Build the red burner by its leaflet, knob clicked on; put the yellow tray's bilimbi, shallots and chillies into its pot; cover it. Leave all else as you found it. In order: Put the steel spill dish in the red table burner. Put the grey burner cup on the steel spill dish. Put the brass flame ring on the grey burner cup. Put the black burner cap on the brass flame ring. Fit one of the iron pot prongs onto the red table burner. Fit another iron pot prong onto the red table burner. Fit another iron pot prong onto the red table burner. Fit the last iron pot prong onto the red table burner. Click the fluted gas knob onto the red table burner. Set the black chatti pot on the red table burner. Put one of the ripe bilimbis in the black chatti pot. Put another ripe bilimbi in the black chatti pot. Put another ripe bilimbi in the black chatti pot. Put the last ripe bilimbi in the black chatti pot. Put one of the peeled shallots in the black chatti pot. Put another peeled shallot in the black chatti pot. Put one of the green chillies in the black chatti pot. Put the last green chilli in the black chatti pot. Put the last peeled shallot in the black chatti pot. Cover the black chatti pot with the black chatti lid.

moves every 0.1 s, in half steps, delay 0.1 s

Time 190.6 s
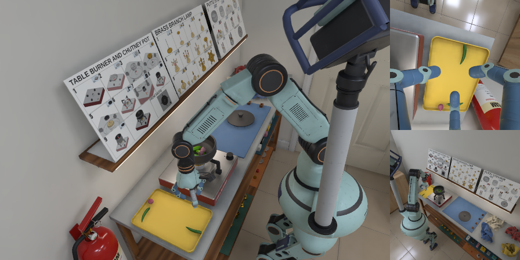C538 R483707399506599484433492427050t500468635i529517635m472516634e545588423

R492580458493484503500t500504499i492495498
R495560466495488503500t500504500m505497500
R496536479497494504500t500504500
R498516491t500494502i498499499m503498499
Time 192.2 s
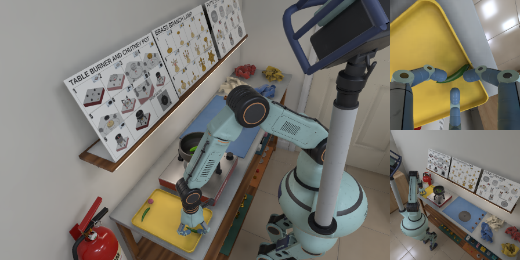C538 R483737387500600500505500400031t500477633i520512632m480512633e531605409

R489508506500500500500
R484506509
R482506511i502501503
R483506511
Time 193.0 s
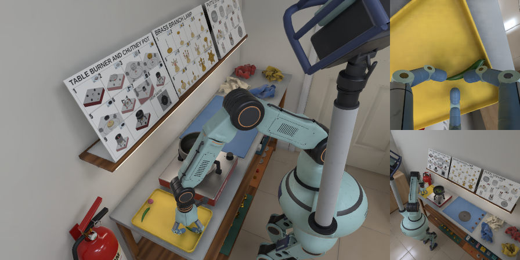C538 R477738390501600500505500400031t500477633i520513631m480512633e528609410

R491488506i502499504
R495468503
R500448500i500500499
R504444499i499500498
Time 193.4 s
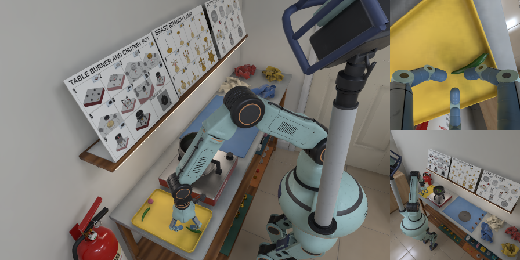C538 R475733391500600500505500400032t500477633i522512635m480512633e529607411

R504454499i498500498
R502474498
Ri499500499
hold
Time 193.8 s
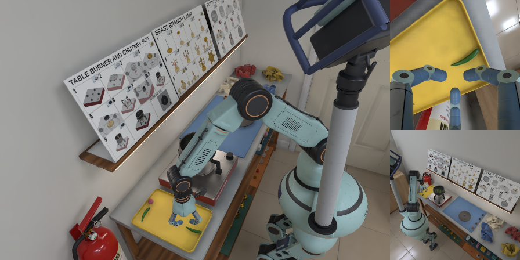C538 R476725391500600500505500400031t500477633i520512633m480512633e533601412

hold
R514518493
R530538484
R532546482
R527544487
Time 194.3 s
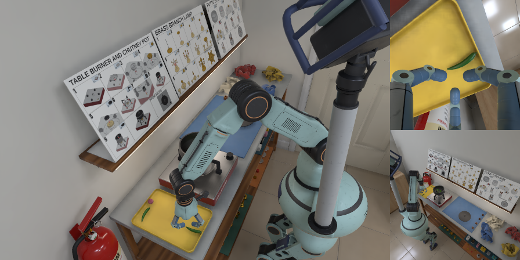C538 R479729389500600500505500400031t500477633i520512633m480512633e533602411

R516540493
R505532497
R496520501
R489510506
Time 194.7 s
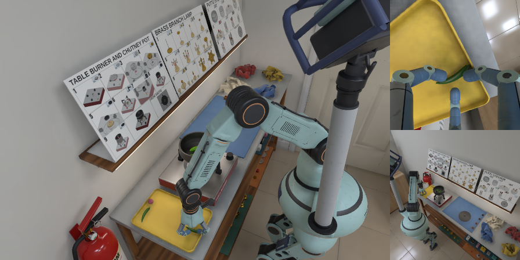C538 R482738387500600500505500400031t500477633i520512632m480512633e530606408

R484506509i501501502
R482506511i502501503
R482506511
R483504511i502501504
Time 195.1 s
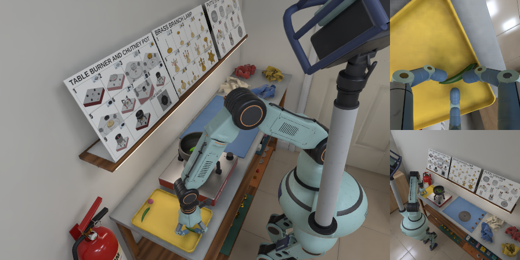C538 R480738388500600500505500400030t500477633i519511630m480512633e529608409

R483506511i502501504
R482504511
R484498509i502500504
R491488506
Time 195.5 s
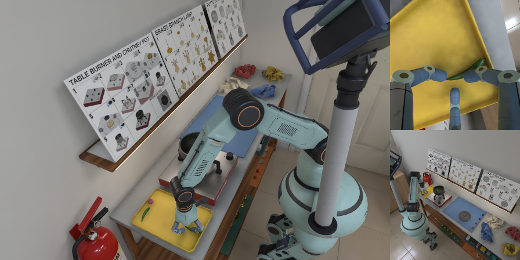C538 R476738390501600500505500400031t500477633i520513632m480512633e528609410

R497466504
R502448500i500499500
R502444498i499499498
R502456498
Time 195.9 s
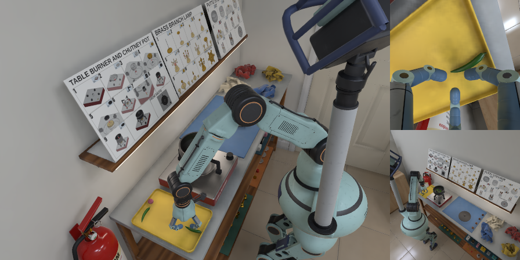C538 R475733391500600500505500400032t500477633i522513635m480512633e530605411

R502476498i499500498
R500492498
hold
hold
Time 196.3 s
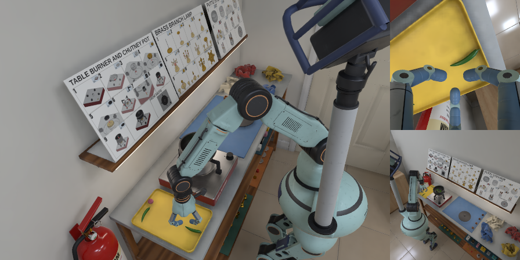C538 R476725391500600500505500400031t500477633i521512633m480512633e533601412

R516522491
R532542484
R532548484500502500500
R523546488
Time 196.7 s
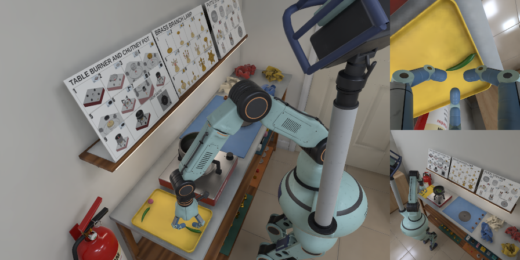C538 R479730389500600500505500400031t500477633i520512633m480512633e532603410

R513540495
R500530498
R491516504
R484506509
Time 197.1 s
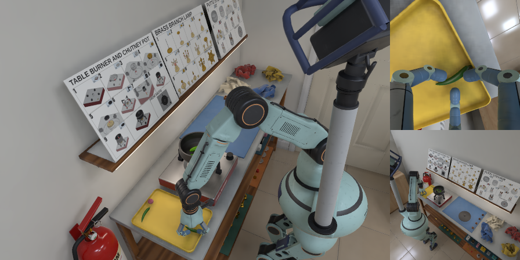C538 R482738387500600500504500400030t500477633i520511631m480512633e530607408

R482506511i501501503
R482506511i501501504
R482506511
R482506511i502501504
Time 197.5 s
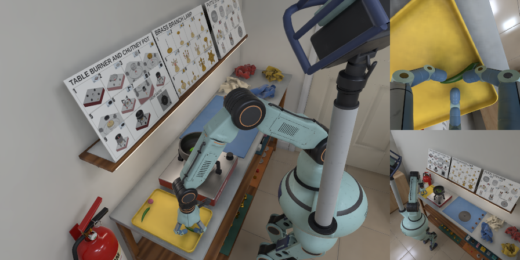C538 R479738389501600500504500400031t500477633i520511631m480512633e528608409

R482502511
R484494509i502500504
R493472507
R500448502
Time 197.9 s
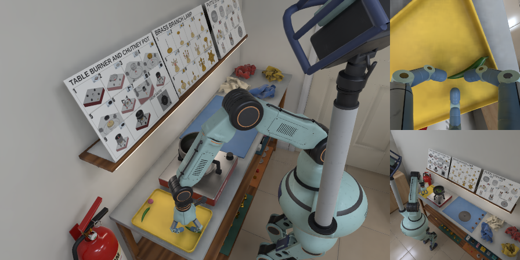C538 R476738390501600500504500400031t500477633i520513633m480512633e527609411

R502442498i499499499
R504450499i499499498
R502472498
R500490498
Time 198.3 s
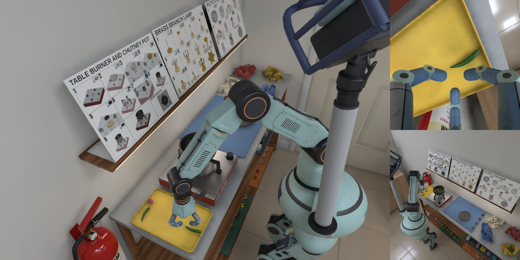C538 R476727391500600500504500400031t500477633i521512634m480512633e532602412

hold
hold
R516522491
R530544484
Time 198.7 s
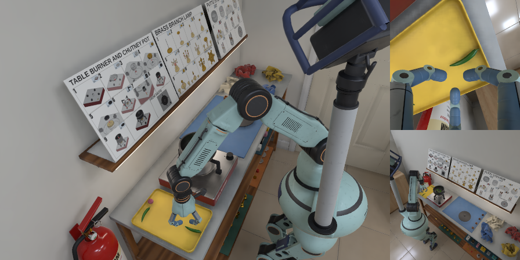C538 R476725391500600500504500400031t500477633i520512633m480512633e533601412

R530550484
R520546490
R511538496
R502530500
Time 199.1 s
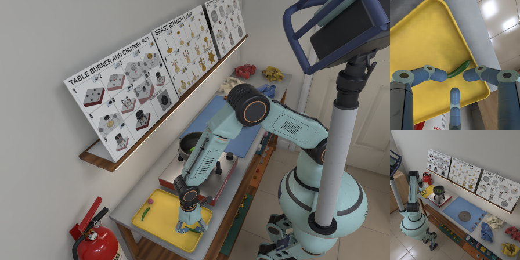C538 R481735388500600500504500400031t500477633i520512633m480512633e531605409

R493516505
R484508507i501501502
R480506510
R479506512i502502504
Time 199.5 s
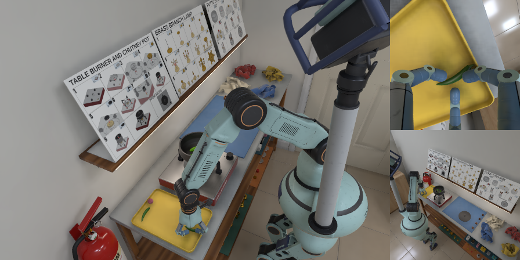C538 R480738388500600500504500400030t500477633i519511630m480512633e529608409

R481506512
R482506511
R482502511i502501504
R486494509
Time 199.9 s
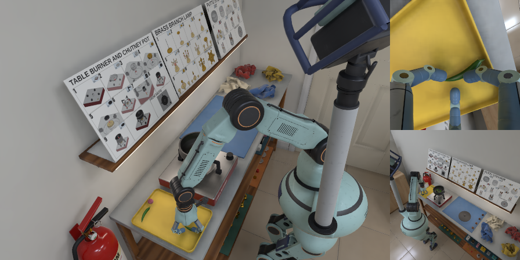C538 R476738390501600500504500400031t500477633i520512631m480512633e527609410

R493472505502500502500i502500504
R498448500
R502440498i499499499
R504450499i499499498
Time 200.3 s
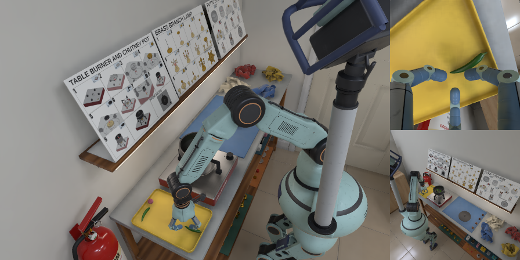C538 R474732391500600500504500400032t500477633i522513635m480512633e530606411

R502472498
Ri499499499
R500500500
hold
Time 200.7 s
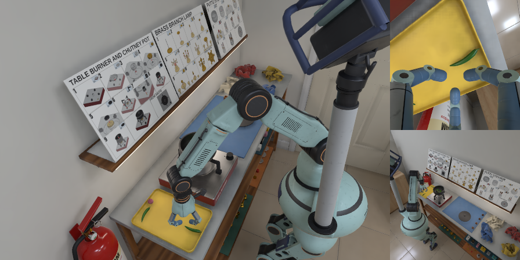C538 R475725391500600500504500400031t500477633i521512633m480512633e533602412

R500500500500504500500
R503508495500522500500
R508518489500546500500t500501499i498499499m501499499
R513526486500568500500t500501500i499499500m501499500
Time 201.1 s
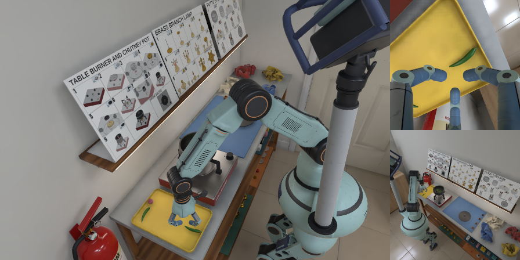C538 R476727390500600500492500400031t500477633i520512633m480512633e533602412

R513532486498578500500t500501500i499500500
R511544488498564500500
R507550493500540500500
R503544496500520500500
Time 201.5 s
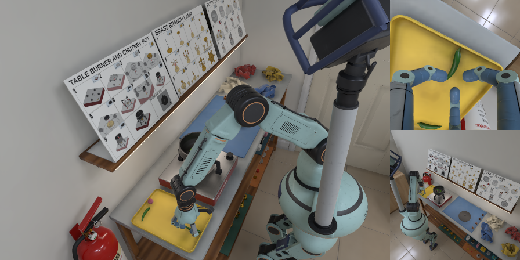C538 R478735387500600500446500416029t500478633i519511633m481511633e530605409

R502532498t500505500i495497500m505497500
R502518500
Rm505497500
Rt500504500i495497500m505498500
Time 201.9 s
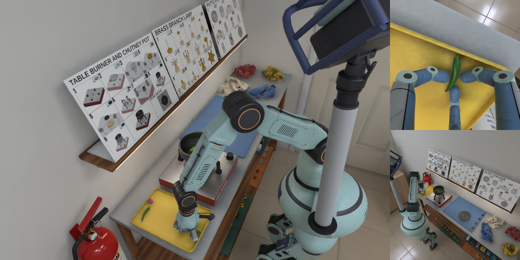C538 R479741387500600500441500419020t500482633i515509633m484509633e528610408

Rt500504500m505498500
Rt500501500i496497500m502499500
Rt500500498i498499498m502499498
Rt500502497i496497496m504497496
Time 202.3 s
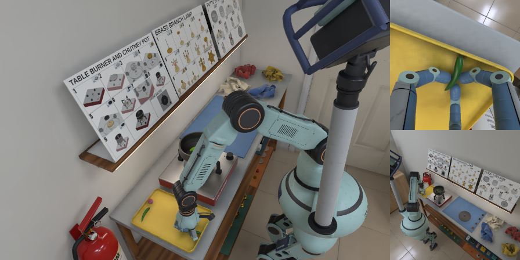C538 R479740387500600500441500419015t500484633i512508633m488508633e528609408

Rt500504497i495496496m505496496
Rt500505497
Rt500506497i495496497
hold
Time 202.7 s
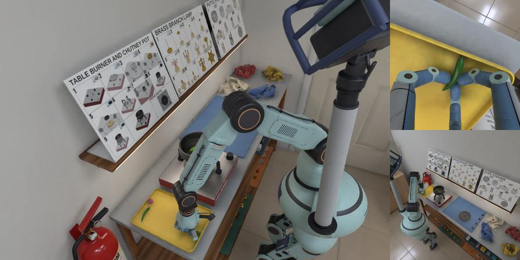C538 R479741387500600500441500419011t500483632i510507631m490506630e528610408

Ri496496497m502497499
R500496500
R500474500i498495498
R499450504500498500500
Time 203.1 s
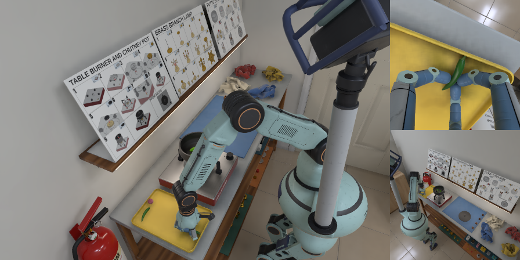C538 R479740387500600500441500419010t500484632i509507631m491506631e528609408

R502430519502492500500
R503420535502488500500m501496499
R504416550502482498500
R508418559504476499500
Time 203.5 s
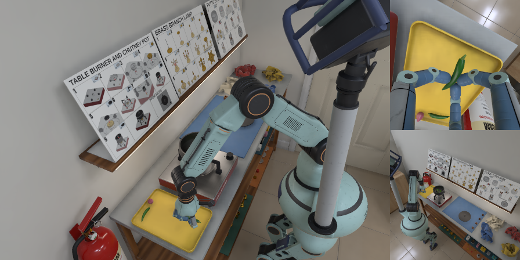C538 R479724393500600500447500415010t500483632i509507631m491506631e534600412

R508418563504474499500t500506496i499495498m500496499
R507418565505476497500
R505416564505476497500
R505416564504474499500
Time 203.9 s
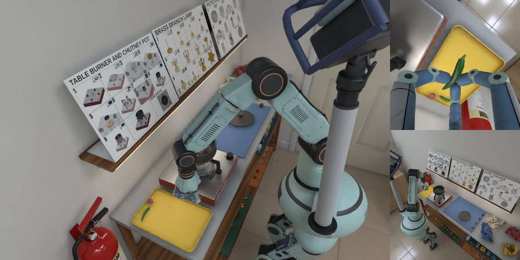C538 R481706407500600503464503407010t500483632i509506631m491506631e544589420

R507418565504474499500
R507420565507476497500
R506428571507474497500
R506440579505470497500i500494498m499496499
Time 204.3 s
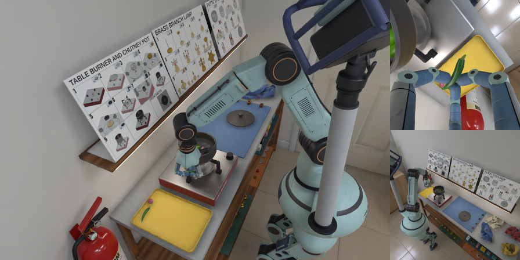C538 R482688421499600506483506402010t500483632i509506631m491506631e555582426

R510464590505466495500
R512486600507462495500
R511498604507460495500
R512502602507460495500
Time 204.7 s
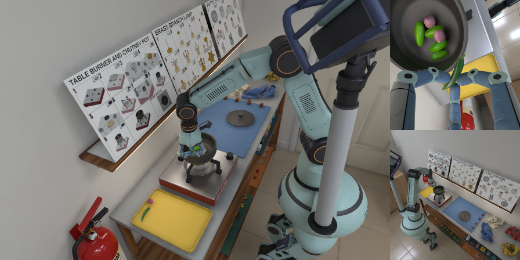C538 R484681442500600510510510401010t500483633i510506631m491505631e561579432

R512504602509460496500
R511510596507462495500t500507495i500496499
R507538565505474495500
R502564531505488497500
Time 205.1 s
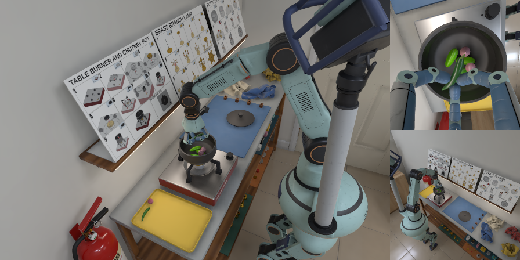C538 R486683463500599514538513408010t500483633i510506631m491505631e561579438

R500564508
R500548500t500506496i500497499m500497500
R500526500t500502499i500499500m500499500
Rt500499500i501500500m499501500
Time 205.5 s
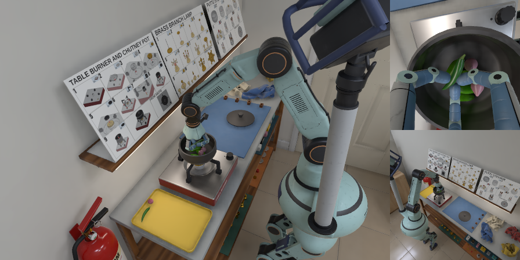C538 R487695465501599516541514410011t500483633i510506631m491506631e556583440

Rt500496500i503501500m497502500
Rt500495500i505502500m495503500
Rt500494500i508504501m492504501
Rt500498500
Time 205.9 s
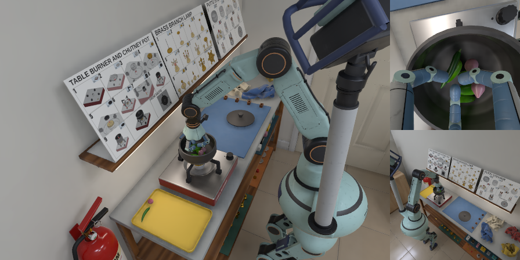C538 R487695466500599516541514410019t500479633i513508631m487508631e555583440

hold
hold
Rt500501500
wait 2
R500474500
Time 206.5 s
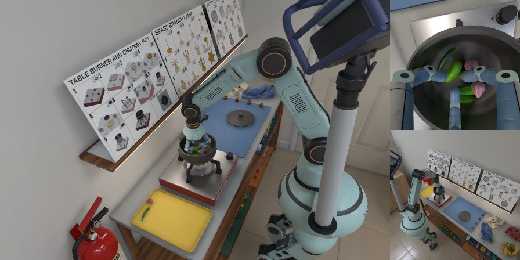C538 R487695466500599516541514410027t500478633i519511632m482510632e555583440

R498448498
R490436490500502502500
R478440479500504502500m499501500
R454460458499506504500
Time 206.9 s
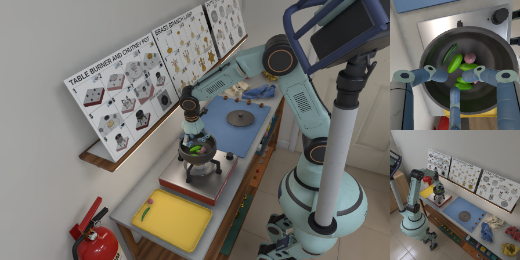C538 R485684464499599516540515409027t500478633i519511632m482510632e559581439

R436484436497508505500t500499500i501501500
R427498426496510507500
R423502425496512509500m499500500
R423506425496512509500
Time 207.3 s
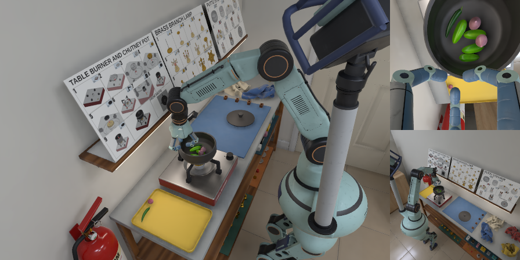C538 R471681450496599514533515407029t500477633i520511632m481511632e554583435

R429514428496510507500
R432534433496510507500
R439556439496508507500
R444570444496508507500
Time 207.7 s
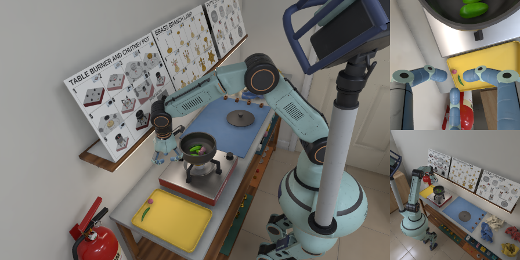C538 R456686435492599512524514404030t500477633i520512632m480511632e543591430

R448574446496508507500
R447576448496506507500
R447574448496506507500
R447576448496508509500
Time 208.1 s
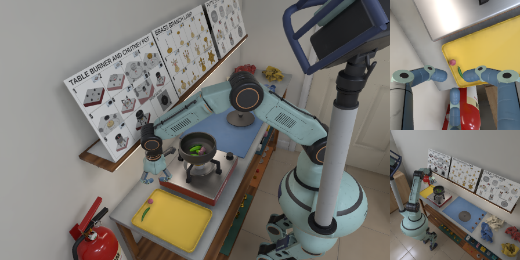C538 R444702423489599511519513403030t500477633i520512632m480511632e531602425

R447576448498508510500t500499500
R451572451498506510500
R456564456498506508500
R468548469497506504500
